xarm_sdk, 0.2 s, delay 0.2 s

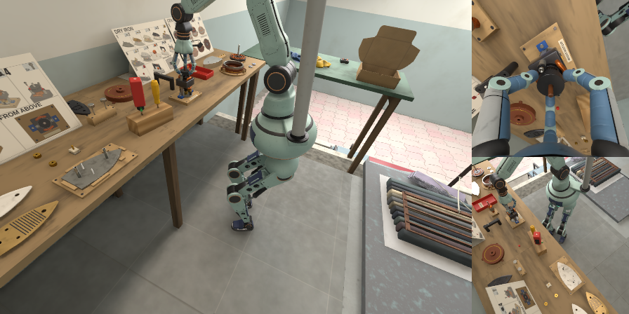R 413 -191 972, 0 0 -100, -10 100 0, 46, tips 0 -31 147, 28 16 147, -27 15 147. Base. Camera 193 950 1412, -7 -75 -66, -99 0 10
arm.set_servo_cartesian([412.8, -191.2, 971.9, 179.9, 0.3, -174.5])
arm.set_gripper_position(276)
arm.move_thumb(0.0, -30.6, 146.8)
arm.move_index(27.6, 15.6, 146.6)
arm.move_middle(-27.0, 15.2, 147.0)
base.move(0.0, 0.0, 0.0)

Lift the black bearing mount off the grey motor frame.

arm.set_servo_cartesian([412.8, -191.3, 972.1, 179.9, 0.3, -174.5])
arm.set_gripper_position(163)
arm.move_thumb(0.0, -23.2, 146.9)
arm.move_index(22.3, 13.0, 145.8)
arm.move_middle(-20.2, 12.0, 145.4)
base.move(-0.1, 0.1, 0.0)
